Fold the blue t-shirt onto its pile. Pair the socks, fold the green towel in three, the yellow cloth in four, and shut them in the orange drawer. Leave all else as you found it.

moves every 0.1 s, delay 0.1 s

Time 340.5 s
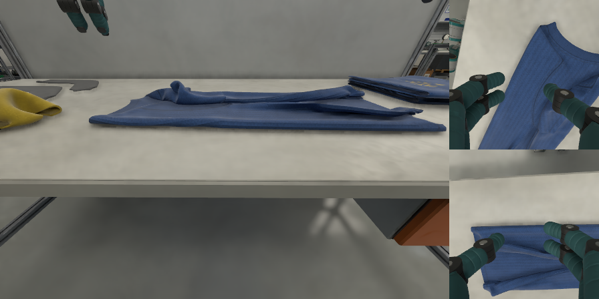C532 R558485306500600500400500500045t500468646i512530647m488531647e622447274 L449490328500600500469500595044t500531646i512470647m488470647e388449289 E500532

L503505514500518500500
L503505514501518500500
L504505514501518500500
L504505514501518500500
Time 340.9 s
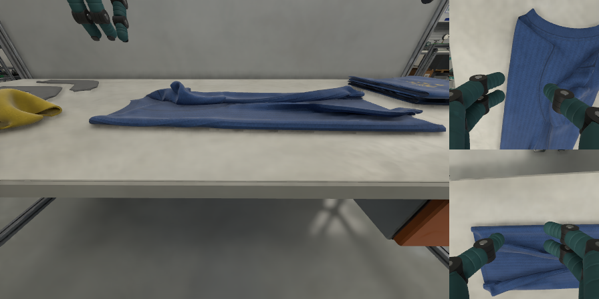C532 R558485306500600500400500500045t500468646i512530647m488531647e622447274 L450492334500600499497501600044t500531646i512470647m488470647e392451292 E500532

L505505514500519500500
L505505514500519500500
L504506514501519500500
L504506514501519500500
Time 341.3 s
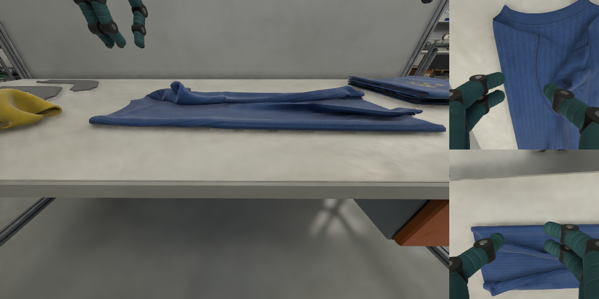C532 R558485306500600500400500500045t500468646i512530647m488531647e622447274 L452495341500600500529500596044t500531646i512470647m488470647e397454296 E500532

L505506515500518500500
L505507515500518500500
L505508515501518500500
L505508514501518500500
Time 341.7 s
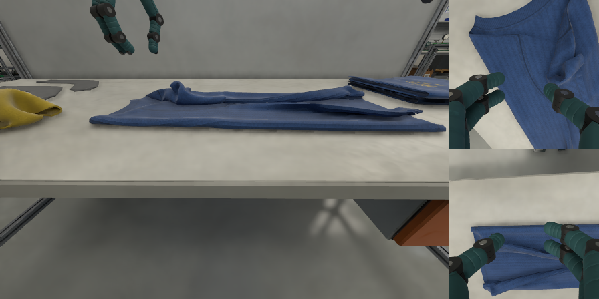C532 R558485306500600500400500500045t500468646i512530647m488531647e622447274 L454498347500600499555501584044t500531646i512470647m488470647e402455299 E500532

L505507514500519500500
L505508515500519500500
L505508515501518500500
L505508515501518500500
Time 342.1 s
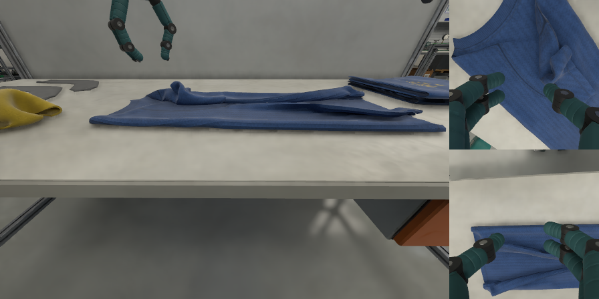C532 R558485306500600500400500500045t500468646i512530647m488531647e622447274 L456501353500600499574501567044t500531646i512470647m488470647e406457301 E500532

L506509515500519500500
L506509515500519500500
L506509515501518500500
L506509514501518500500
